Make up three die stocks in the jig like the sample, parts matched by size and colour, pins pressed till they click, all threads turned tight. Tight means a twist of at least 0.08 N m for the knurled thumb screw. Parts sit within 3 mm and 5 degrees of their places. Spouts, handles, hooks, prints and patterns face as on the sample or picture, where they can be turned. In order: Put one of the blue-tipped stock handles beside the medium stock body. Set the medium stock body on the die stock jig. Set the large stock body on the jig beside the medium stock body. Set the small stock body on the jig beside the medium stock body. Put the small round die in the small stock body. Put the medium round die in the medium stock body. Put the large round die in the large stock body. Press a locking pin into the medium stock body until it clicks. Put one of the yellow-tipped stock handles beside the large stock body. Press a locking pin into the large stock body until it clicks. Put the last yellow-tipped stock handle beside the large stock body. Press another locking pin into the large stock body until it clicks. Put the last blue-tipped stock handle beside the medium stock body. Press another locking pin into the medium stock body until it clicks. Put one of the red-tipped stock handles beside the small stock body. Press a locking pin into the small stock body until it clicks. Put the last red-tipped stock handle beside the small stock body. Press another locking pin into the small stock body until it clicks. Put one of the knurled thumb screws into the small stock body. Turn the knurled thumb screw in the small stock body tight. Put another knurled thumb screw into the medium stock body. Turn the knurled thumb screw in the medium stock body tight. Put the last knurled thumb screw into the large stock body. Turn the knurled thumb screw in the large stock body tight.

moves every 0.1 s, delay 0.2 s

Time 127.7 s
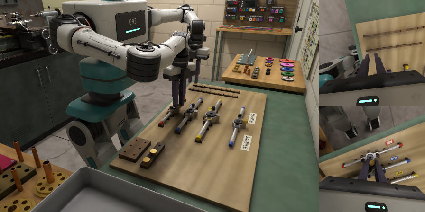C527 R515609470500600500595500530021e486545401 L538605530500600500591500458021e531530604

R500501500500531500506
R500501500500516500500
R500501500500506500500
hold
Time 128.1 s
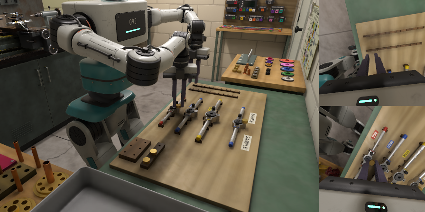C527 R515609470500600500600500491026e486547401 L538605530500600500591500458021e531530604

R500500500
hold
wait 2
R500500500500481500500
R500500500500462500500
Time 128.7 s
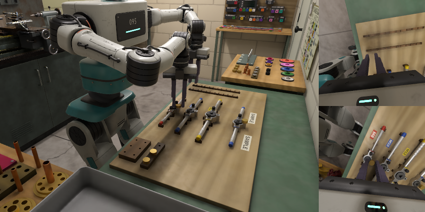C527 R515609470500600500600500491027e486547401 L538605530500600500591500458021e531530604

R500500500500450500500
R500500500500444500500
R500500500500441500500
R500500500500440500500
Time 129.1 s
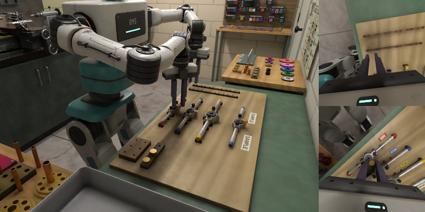C527 R515609470500600500582500557027e486544401 L538605530500600500591500458021e531530604

R500500500501440500500
R500500500500440500500
R500500500500440500500
R500500500500440500500
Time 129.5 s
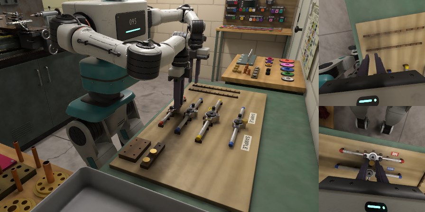C527 R515609470500600500518500598027e486541400 L538605530500600500591500458021e531530604

R500500500500441500500
R500500500500441500500
R500500500500440501500
R500500500500440501500
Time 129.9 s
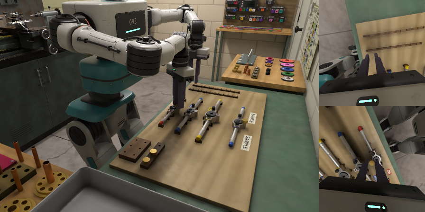C527 R515609470500600500434500575027e486539400 L538605530500600500591500458021e531530604

R500500500500440500500
R500500500500440500500
R500500500500441500500
R500500500500441500500
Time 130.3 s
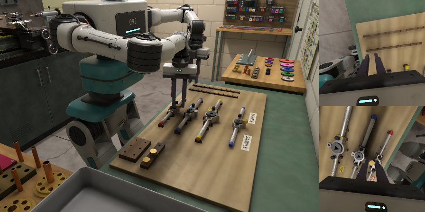C527 R515609470500600500400500495027e487537400 L538605530500600500591500458021e531530604

R500500500500440500500
R500500500500440501500
R500500500500440501500
R501500500500441500500
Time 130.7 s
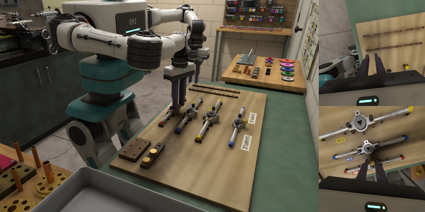C527 R515609470500600500442500419027e487536400 L538605530500600500591500458021e531530604

R500500500500447500500
R500500500500455500474
R500500500500470500500
R500500500500484500500
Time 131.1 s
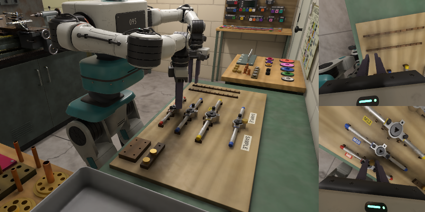C527 R515609470500600500528500404027e487535401 L538605530500600500591500458021e531530604

R500500500500493500500
hold
hold
hold
